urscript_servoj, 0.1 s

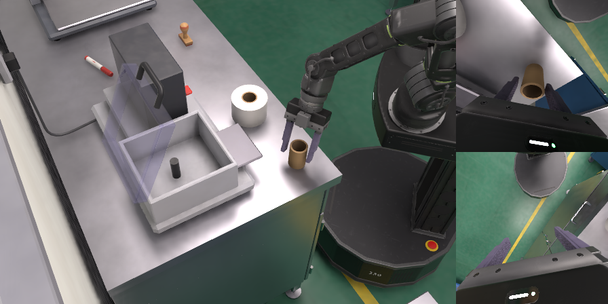R joints -85 14 -81 105 -6 74 6, 434 -198 218, 0 0 -100, 0 100 0, 110. L joints 27 -2 18 139 -60 46 109, 361 365 54, 9 36 -93, -97 26 1, 66. Torso joints 535. Camera 283 1223 1133, 19 -59 -79, -96 -28 -2
servoj([-1.4879, 0.2456, -1.4190, 1.8410, -0.1111, 1.2905, 0.1026]) # right
rq_move(0) # right
servoj([0.4750, -0.0302, 0.3082, 2.4263, -1.0386, 0.8096, 1.8977]) # left
rq_move(102) # left
set_torso([0.535])

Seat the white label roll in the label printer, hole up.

servoj([0.4503, -0.1188, 0.3152, 2.3903, -0.9091, 0.8799, 1.7643]) # left
